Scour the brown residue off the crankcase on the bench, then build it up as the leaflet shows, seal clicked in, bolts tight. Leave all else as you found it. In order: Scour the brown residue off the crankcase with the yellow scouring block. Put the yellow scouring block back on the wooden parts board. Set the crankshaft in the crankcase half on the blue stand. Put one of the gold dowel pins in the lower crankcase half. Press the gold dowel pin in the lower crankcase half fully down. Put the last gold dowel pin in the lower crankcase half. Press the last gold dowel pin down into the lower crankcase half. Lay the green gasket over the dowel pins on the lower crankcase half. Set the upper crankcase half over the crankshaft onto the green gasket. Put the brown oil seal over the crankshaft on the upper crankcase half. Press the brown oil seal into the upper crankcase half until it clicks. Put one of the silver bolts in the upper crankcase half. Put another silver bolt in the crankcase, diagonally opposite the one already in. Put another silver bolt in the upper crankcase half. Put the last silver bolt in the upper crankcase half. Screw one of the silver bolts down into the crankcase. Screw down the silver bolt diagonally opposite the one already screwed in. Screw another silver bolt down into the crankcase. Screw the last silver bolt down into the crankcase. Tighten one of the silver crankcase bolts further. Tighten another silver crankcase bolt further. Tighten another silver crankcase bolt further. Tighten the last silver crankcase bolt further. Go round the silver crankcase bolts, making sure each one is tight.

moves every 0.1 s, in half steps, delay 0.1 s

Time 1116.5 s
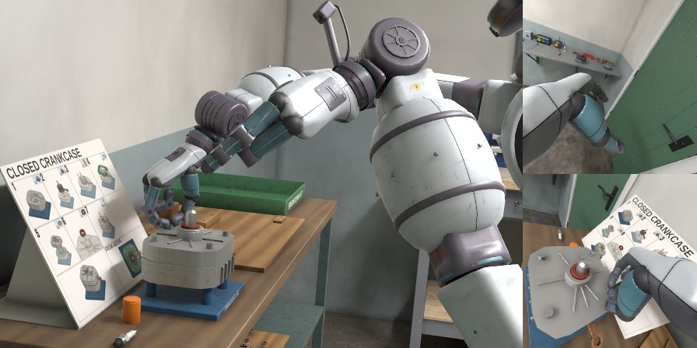C510 R458600655500600499414499449000t522546633i529569636m509556579e556528752 L490537503422561513514496599068t521502653i521382655m509446593e584596475

R502504499500516500500t506516492m500500499
R500504500500530500500
R499504498500526500500
hold
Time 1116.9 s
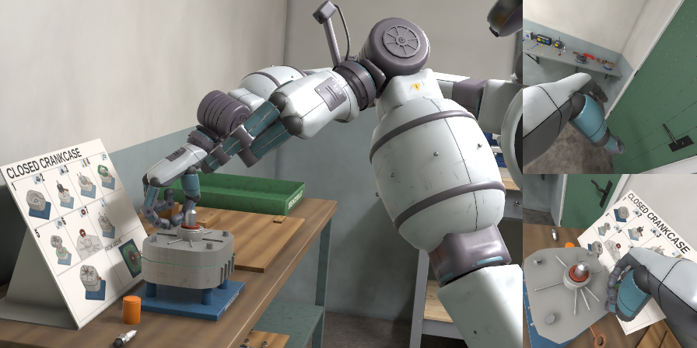C510 R458600655500600499409500458000t523546633i529569636m509556579e556527752 L490537503422561513514496599068t521502653i521382655m509446593e584596475

hold
hold
hold
R501506497502516499500
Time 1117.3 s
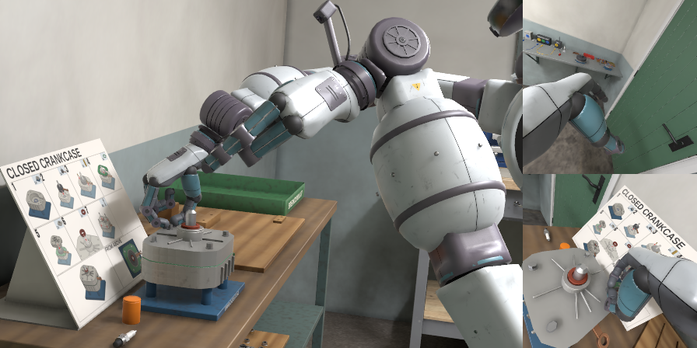C510 R458600655500600499407499462000t523545633i529569636m509556578e556527752 L490537503422561513514496599068t521502653i521382655m509446593e584596475

R502506499502530499500t507516491e491492489
R501506497500526500500
hold
hold
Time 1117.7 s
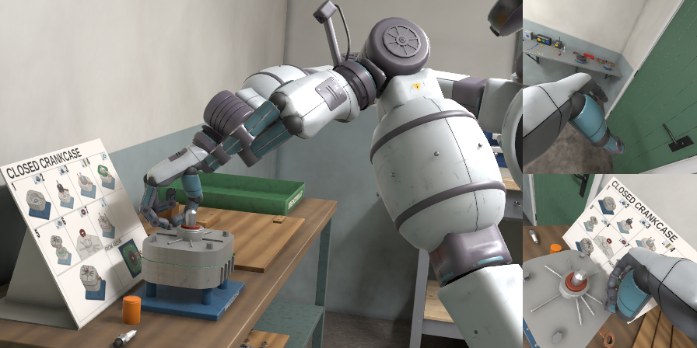C510 R458600655500600499403499476000t523545633i529569636m509556578e555526750 L490537503422561513514496599068t521502653i521382655m509446593e584596475

hold
hold
hold
R501506497502516499500
R501506497502530499500
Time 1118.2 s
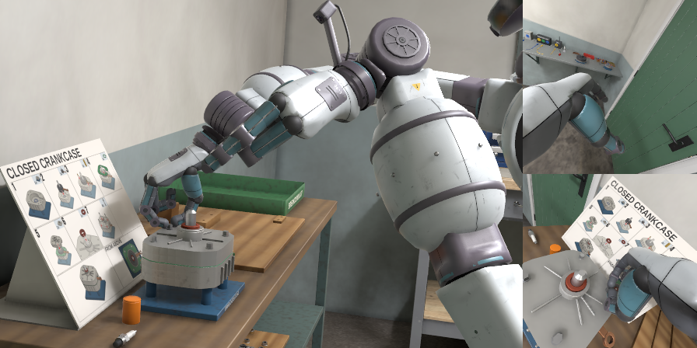C510 R458600655500600499403499476000t523545633i529569636m509556578e555526750 L490537503422561513514496599068t521502653i521382655m509446593e584596475

R501506497500526500500
hold
hold
hold
